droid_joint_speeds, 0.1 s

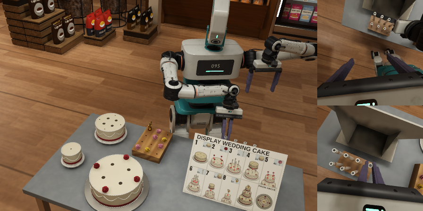R joints 90 9 -93 105 66 -95 107, 454 8 968, 41 -9 -91, -21 -98 0, 15. L joints 127 54 -87 123 128 -105 74, 300 208 1167, 0 0 -100, 0 -100 0, 128. Torso joints 390. Base. Camera 1524 -502 1979, -80 12 -59, 11 99 4

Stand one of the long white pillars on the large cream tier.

[0.17, 0.45, 0.25, 0.43, 0.23, -0.20, -0.09, 0.94, -0.01, 0.00, -0.01, 0.02, -0.01, 0.02, 0.01, 0.00, 0.009, 0.000, 0.000, 0.00]
